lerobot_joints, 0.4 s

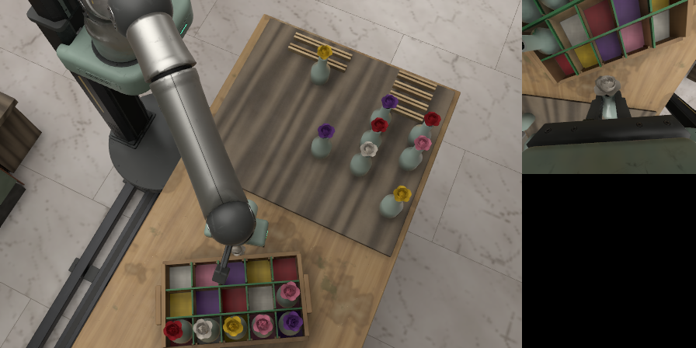R joints 29 43 -12 73 13 71 32, 537 -343 982, -3 12 -99, -97 -25 0, 21. Torso joints 519. Base. Camera 665 -517 1946, -14 30 -94, 91 42 0
{"j1.pos": 29.5, "j2.pos": 43.0, "j3.pos": -11.6, "j4.pos": 73.1, "j5.pos": 13.2, "j6.pos": 70.9, "j7.pos": 32.3, "grip.pos": 19, "t1.pos": 519.2, "forward.pos": 0.0, "left.pos": 0.0, "turn_left.pos": 0.0}

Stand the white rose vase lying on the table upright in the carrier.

{"j1.pos": 26.5, "j2.pos": 38.8, "j3.pos": -12.7, "j4.pos": 76.6, "j5.pos": 6.4, "j6.pos": 60.6, "j7.pos": 25.3, "grip.pos": 0, "t1.pos": 519.3, "forward.pos": 0.0, "left.pos": -0.1, "turn_left.pos": 0.0}
